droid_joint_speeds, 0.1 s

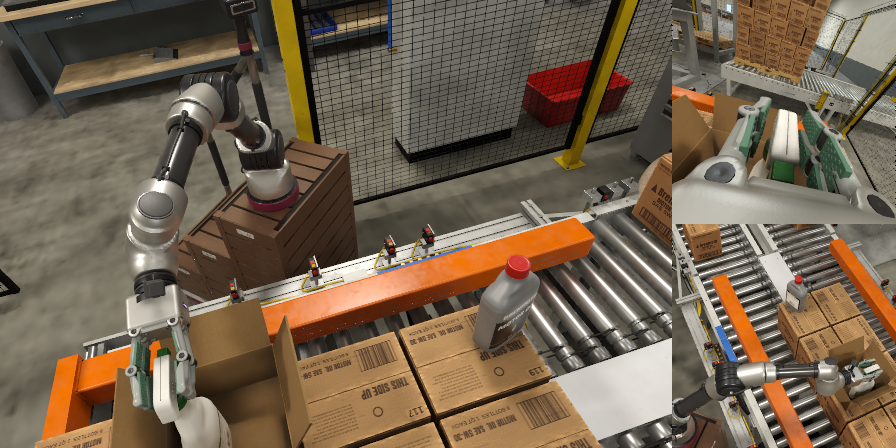R joints 63 34 62 63 19 -66, 698 -835 1254, 68 -68 -25, -71 -71 0, 44. Camera 1088 -921 1820, -41 58 -70, 87 49 -10

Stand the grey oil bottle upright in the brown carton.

[0.04, -0.23, 0.20, -0.01, 0.04, 0.01, 0.61]
